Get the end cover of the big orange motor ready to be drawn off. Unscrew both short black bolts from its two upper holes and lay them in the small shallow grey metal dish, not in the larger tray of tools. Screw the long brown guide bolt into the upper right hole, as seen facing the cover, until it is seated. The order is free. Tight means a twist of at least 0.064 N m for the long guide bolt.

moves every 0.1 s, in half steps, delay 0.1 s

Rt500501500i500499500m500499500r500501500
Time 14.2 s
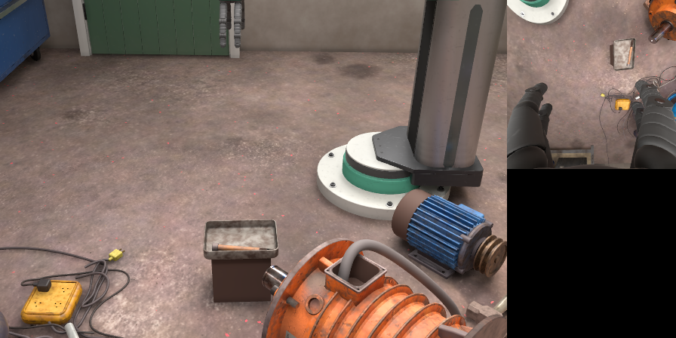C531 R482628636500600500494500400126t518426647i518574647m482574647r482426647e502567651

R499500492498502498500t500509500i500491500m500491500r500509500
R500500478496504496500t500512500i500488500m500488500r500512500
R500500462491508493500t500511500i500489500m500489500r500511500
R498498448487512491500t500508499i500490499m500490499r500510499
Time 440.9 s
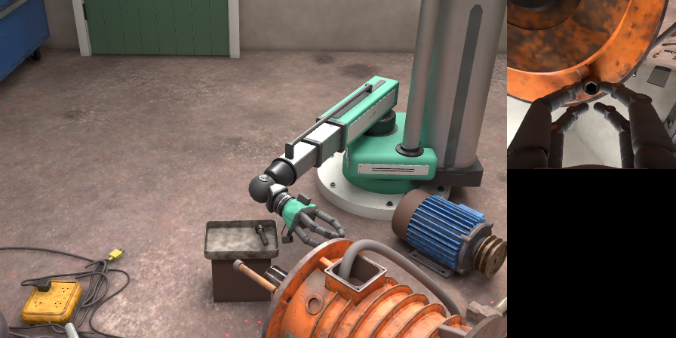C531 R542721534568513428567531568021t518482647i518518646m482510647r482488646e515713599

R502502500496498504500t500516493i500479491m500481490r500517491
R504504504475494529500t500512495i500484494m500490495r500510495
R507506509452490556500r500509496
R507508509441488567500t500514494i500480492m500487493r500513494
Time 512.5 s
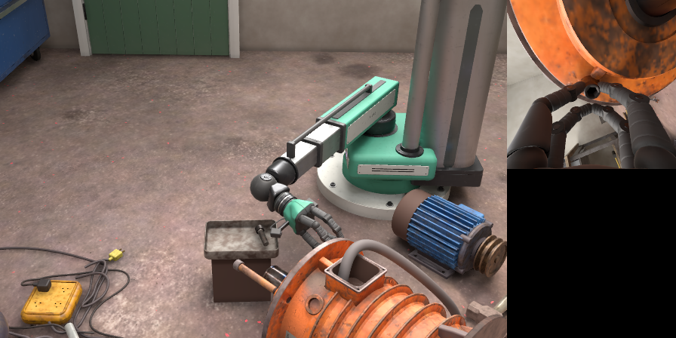C531 R543725536567518428501597525015t519485646i518516646m482505643r482495643e516713601

R501516508433476584500
R499518506433474584500
R496518502438474579500t499517492i501475488m500481489r500519489
R498514502461482551500t499506498i500491497m500493497r500507497
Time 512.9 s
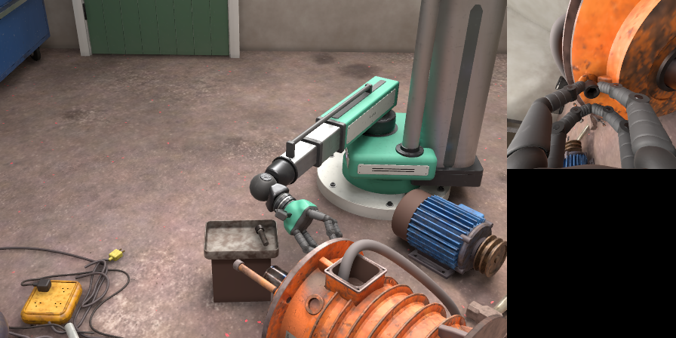C531 R542727536566523429443577472015t520484646i518515646m482505643r482495643e516713601

Rt499500500i500501500m500501500r500499500
Rt499499500i500503500m500502500r500498500
R504504504502500502500t499499499i500504500m500503500r500497500
R502502502t500498499i500505500m500504500r500496500
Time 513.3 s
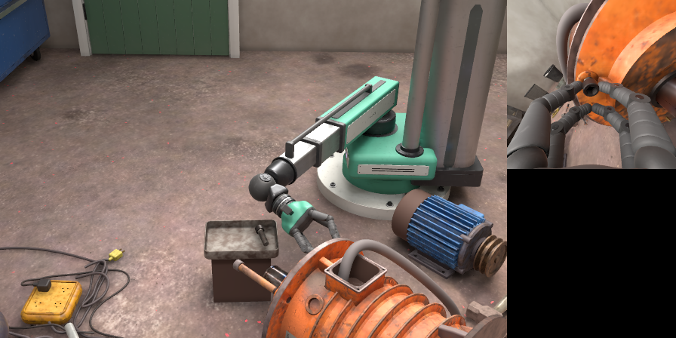C531 R541729537566525429434564461021t520480647i518517646m482508644r482493644e515713600

Rt499496499i500506500m500510501r500489501
Rt499496500i500506500m500511502r500488502
Rt499499501i500507501m500510503
Ri500508501r500494502
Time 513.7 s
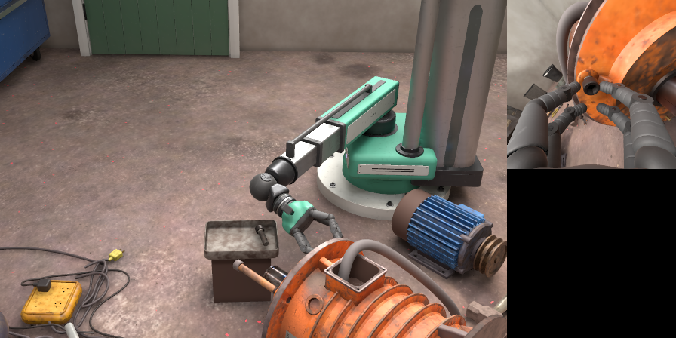C531 R542729537566525429434564461026t519477646i518519645m482517645r482483645e516713601

R500500498507502493500i500509501m500504501r500496501
R502494502530510464500i500509502
R506490503557520435500i500510502
R506486503570524420500
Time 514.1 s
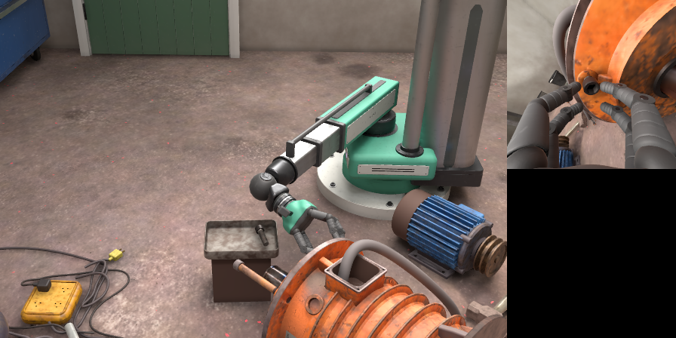C531 R542728537566524429445579475027t519478647i518521645m482522646r482478646e516713601

R506484499571524416500i500509502
R504484496569524416500i500502501
R500484496569522416500i500495500
R495486494569520416500i500493499
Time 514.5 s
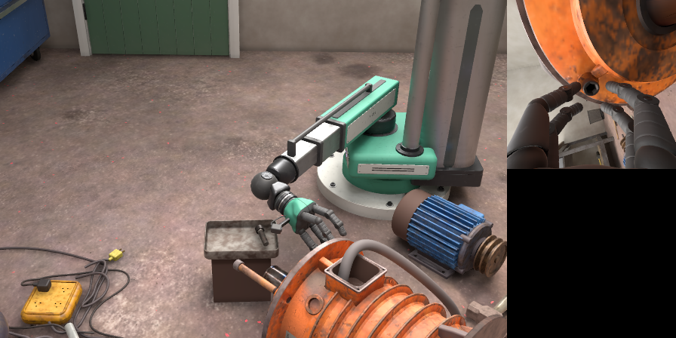C531 R543724537567519428504596529035t519478647i518529647m482522646r482478646e516713602

R495486492569518416500
R493490489571516418500
R492492487566514424500t500505500i500496500m500496500r500503500
R495496492541510453500i500495500r500504500
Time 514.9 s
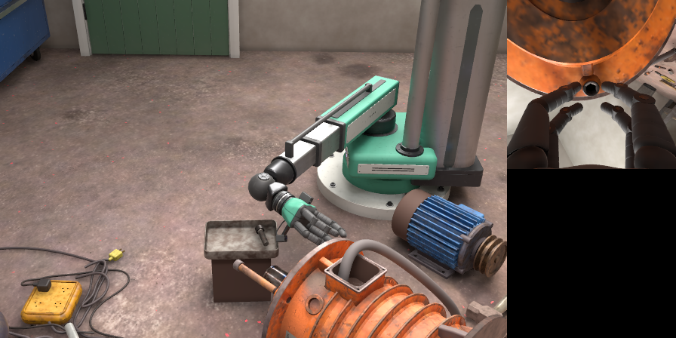C531 R542722535568514428559548565029t519478647i518523647m482522646r482478646e515713600

R500498498514504482500t500505500i500495500m500496500
Ri500495500m500496500r500504500
Rt500501499i500499500m500496500r500504500
Rm500496500r500504500
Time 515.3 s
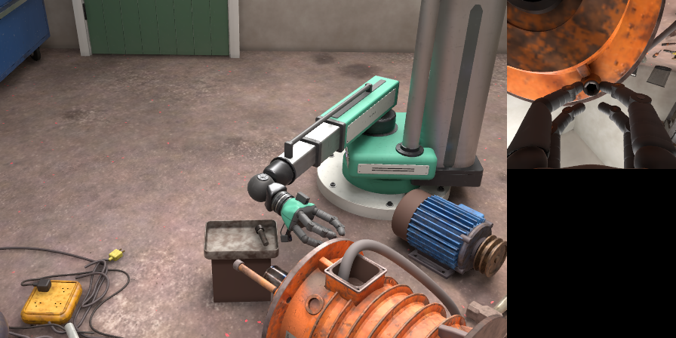C531 R541721534568513428567531568021t519482647i518519647m482517646r482482646e514713599

Rm500496500r500504500
Rm500496500r500504500
R500502500t499500500m500496500r500504500
Rt500501500i500498499m500499500r500501500
